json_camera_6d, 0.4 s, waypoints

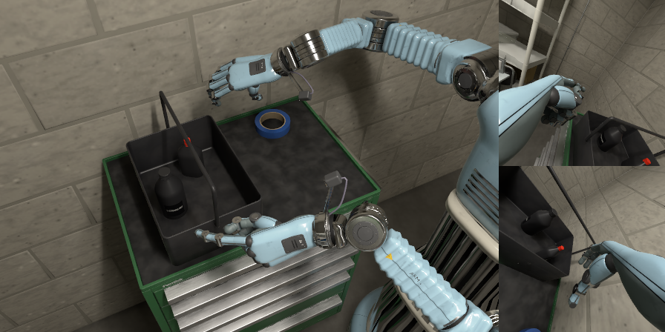R -29 -176 1082, -1 28 96, -100 7 -3, 89, tips 16 36 127, 25 142 128, 6 141 127, -12 142 122, -28 145 106. L -23 104 813, -45 -34 83, 84 -49 25, 0, tips 34 -119 85, 32 -166 127, 6 -63 69, -10 -58 63, -21 -58 56. Camera 1897, -3 -66 -75
{"right": {"position": [-0.029, -0.176, 1.082], "rotation": [0.079, 0.957, -0.278, -0.997, 0.074, -0.028], "gripper": 0.089, "thumb": [0.016, 0.036, 0.127], "index": [0.025, 0.142, 0.128], "middle": [0.006, 0.141, 0.127], "ring": [-0.012, 0.142, 0.122], "little": [-0.028, 0.145, 0.106]}, "left": {"position": [-0.023, 0.104, 0.813], "rotation": [-0.314, -0.803, -0.506, 0.837, -0.486, 0.251], "gripper": 0.000, "thumb": [0.034, -0.119, 0.085], "index": [0.032, -0.166, 0.127], "middle": [0.006, -0.063, 0.069], "ring": [-0.010, -0.058, 0.063], "little": [-0.021, -0.058, 0.056]}}

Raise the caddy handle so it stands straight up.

{"right": {"position": [-0.029, -0.176, 1.082], "rotation": [0.079, 0.957, -0.278, -0.997, 0.074, -0.028], "gripper": 0.088, "thumb": [0.016, 0.037, 0.127], "index": [0.025, 0.141, 0.128], "middle": [0.006, 0.141, 0.127], "ring": [-0.012, 0.143, 0.122], "little": [-0.027, 0.145, 0.106]}, "left": {"position": [-0.022, 0.109, 0.800], "rotation": [-0.314, -0.804, -0.505, 0.838, -0.485, 0.250], "gripper": 0.000, "thumb": [0.034, -0.119, 0.086], "index": [0.032, -0.166, 0.127], "middle": [0.006, -0.063, 0.069], "ring": [-0.010, -0.059, 0.063], "little": [-0.020, -0.058, 0.056]}}
